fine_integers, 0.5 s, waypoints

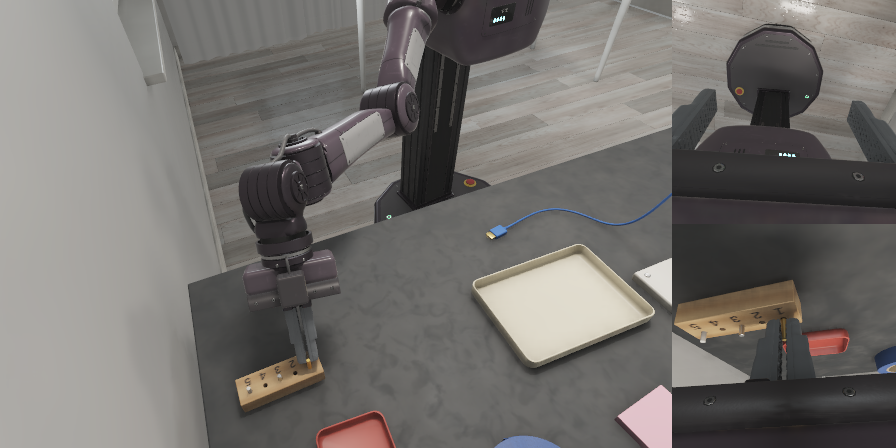R 591 -730 45, 55 -15 -82, 26 96 0, 4. L 306 -24 313, 0 0 -100, 0 -100 0, 110. Camera 857 -777 525, -66 27 -70, 44 89 -8
59071,-73025,4465,3350,25120,-1098,384,30649,-2369,31288,31410,32,-33,11000

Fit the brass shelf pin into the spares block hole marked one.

58988,-72996,4303,3356,25124,-1093,0,30667,-2379,31288,31400,33,-17,11000
